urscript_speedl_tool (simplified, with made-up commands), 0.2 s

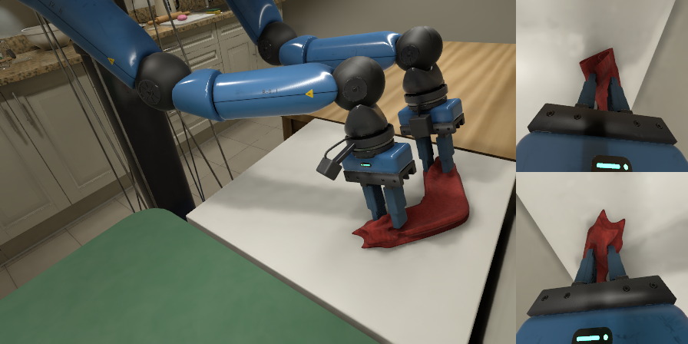R 172 371 367, 23 94 -25, -64 34 69, 24. L 311 372 496, 23 94 -25, 63 -34 -69, 24. Base. Camera 1199, -7 57 82, 99 12 0

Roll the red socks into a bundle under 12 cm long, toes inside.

right: speedl(in_tool([0.001, 0.000, -0.019, 0.00, 0.00, 0.00]), a=5)
right: rq_move(191)
left: speedl(in_tool([0.000, 0.001, -0.019, 0.00, 0.00, 0.00]), a=5)
left: rq_move(189)
set_base([0.000, 0.000, 0.00])
